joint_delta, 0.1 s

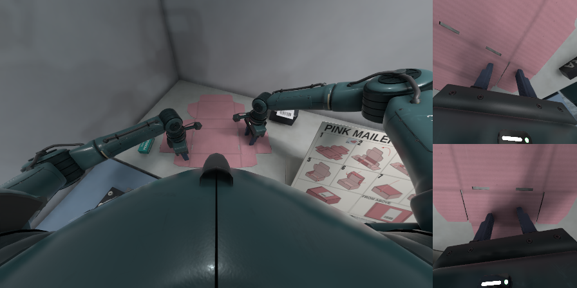R joints 84 26 -120 75 96 -55 -56, 508 -157 15, -1 5 -100, 97 24 0, 50. L joints 45 34 -68 96 54 -86 -20, 428 139 15, 1 -5 -100, -97 -26 0, 50. Torso joints 453. Base. Head 0 56. Camera 99 0 569, 56 0 -83, 0 -100 0

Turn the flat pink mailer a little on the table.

R517509500533489496525460 L509497506505514487498515 B500500500
